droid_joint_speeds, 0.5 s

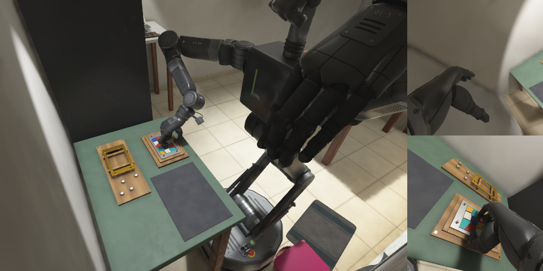R joints 90 53 -123 135 -156 74 -73, 368 -195 24, 3 -1 -100, 99 -10 3, 14, tips 17 26 107, 18 66 109, 6 44 65, -10 42 58, -22 41 52. L joints -17 138 45 59 122 -87 6, 455 400 578, 0 0 -100, -100 0 0, 96, tips 15 12 123, 21 -106 124, 4 -106 125, -13 -107 122, -28 -104 102. Torso joints 338. Base. Camera 689 528 756, -43 -63 -65, -85 52 6

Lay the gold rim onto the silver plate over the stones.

[0.13, -0.31, 0.17, -0.41, 0.37, -0.21, -0.25, 0.88, 0.000, 0.000, 0.000, -0.002, 0.000, -0.002, 0.000, 0.000, 0.013, 0.000, 0.000, 0.007, 0.001, -0.003, 0.005, 0.00, -0.01, 0.00, 0.01, 0.00, 0.01, 0.00, 0.00, 0.000, 0.000, 0.000, 0.000, 0.000, 0.000, 0.000, 0.000, 0.000, 0.000, 0.000, 0.000, 0.000, 0.000, 0.000, 0.002, 0.000, 0.000, 0.000]
